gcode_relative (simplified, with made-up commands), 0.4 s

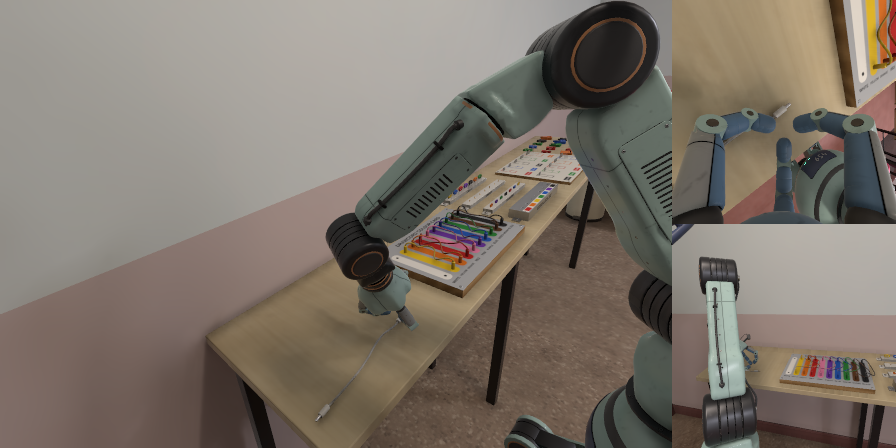R 372 137 41, 9 -52 -85, -77 -57 26, 23, tips 0 -19 133, 17 10 132, -17 10 133. Base. Camera 53 584 495, 66 -62 -42, -72 -69 -9

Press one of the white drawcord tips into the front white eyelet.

G91 G1 X4.6 Y-16.0 Z-28.7 A0.0 B0.1 C-0.7 S18.1
M100 (thumb) 0.0 -1.8 1.5
M100 (index) 1.4 1.0 1.6
M100 (middle) -1.4 1.3 1.6
